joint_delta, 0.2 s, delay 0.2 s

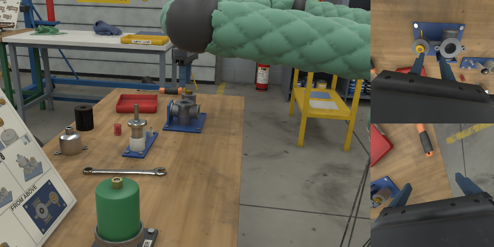R joints 99 55 -95 96 -85 92 -140, 821 -379 162, 0 0 -100, 0 -100 0, 110. L joints 99 19 -97 96 98 -85 -108, 761 -90 139, 0 0 -100, 5 100 0, 38. Torso joints 565. Camera 399 1098 467, 27 -89 -36, -95 -30 2

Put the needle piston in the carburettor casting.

R500500500499501500499500 L526600497534516484533500 T499
